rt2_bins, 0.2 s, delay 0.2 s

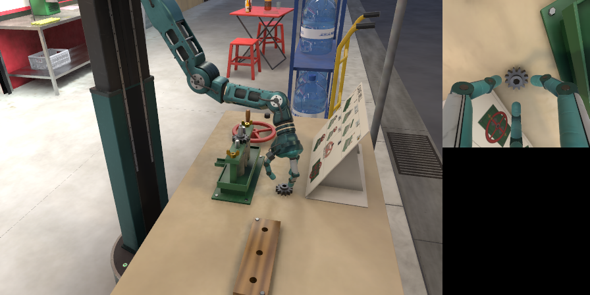R 565 38 60, 2 0 -100, -80 60 -1, 60, tips 0 -38 152, 33 19 153, -33 19 153. Base. Camera 948 -862 719, -50 71 -49, 82 57 -2

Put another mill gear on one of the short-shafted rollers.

0 128 128 127 128 128 128 152 128 128 128 128 128 128 128 128 128 128 128 128
